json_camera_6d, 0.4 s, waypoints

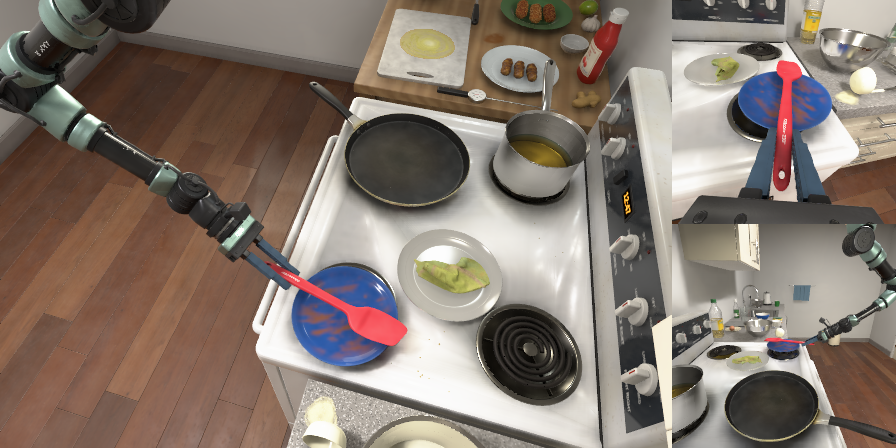R -91 103 841, 74 65 18, -51 71 -49, 19. Camera 804, 0 -57 -82
{"arm": {"position": [-0.091, 0.103, 0.841], "rotation": [0.447, -0.270, -0.853, -0.506, 0.710, -0.490], "gripper": 0.019}}

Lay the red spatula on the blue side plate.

{"arm": {"position": [-0.091, 0.113, 0.851], "rotation": [0.446, -0.271, -0.853, -0.506, 0.710, -0.490], "gripper": 0.000}}
